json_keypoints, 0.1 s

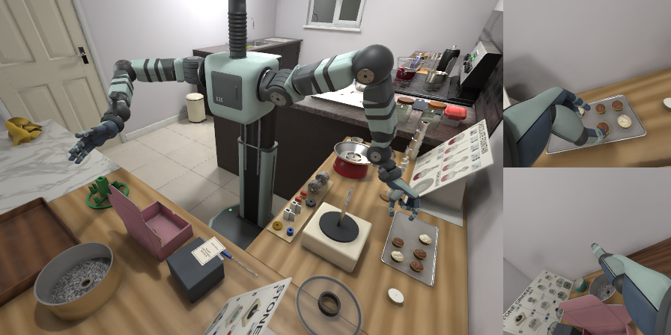R 563 -85 317, 22 97 -11, 97 -23 -10, 24, tips 47 87 62, 22 119 83, 4 128 86, -15 121 82. L 136 683 121, 47 15 -87, 27 -96 -2, 26, tips 13 -12 105, 12 -66 105, 5 -36 62, -8 -34 55. Base. Camera 810 564 651, -68 -44 -58, -55 83 2
{"right": {"points": [536.8, -201.0, 330.1, 541.6, -79.5, 319.7, 584.1, -89.6, 315.2], "thumb": [47.1, 87.3, 62.2], "index": [21.9, 119.1, 83.4], "middle": [4.1, 128.5, 85.5], "ring": [-14.9, 121.4, 81.5]}, "left": {"points": [79.6, 665.5, 225.7, 142.3, 661.3, 120.9, 129.6, 705.6, 121.8], "thumb": [12.7, -12.4, 104.7], "index": [12.4, -66.0, 105.4], "middle": [5.3, -36.4, 61.9], "ring": [-8.2, -33.6, 55.1]}, "base": [0.0, 0.0, 0.000]}

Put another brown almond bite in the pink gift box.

{"right": {"points": [537.4, -200.9, 329.6, 542.2, -79.5, 319.2, 584.8, -89.5, 314.6], "thumb": [47.1, 87.3, 62.1], "index": [22.3, 121.1, 80.6], "middle": [4.1, 128.5, 85.4], "ring": [-15.0, 121.4, 81.5]}, "left": {"points": [52.9, 668.4, 188.8, 116.6, 667.8, 84.6, 101.2, 711.2, 85.1], "thumb": [12.1, -12.2, 104.7], "index": [12.4, -66.3, 105.4], "middle": [5.4, -36.4, 62.0], "ring": [-8.3, -33.6, 55.2]}, "base": [0.2, -0.2, 0.000]}
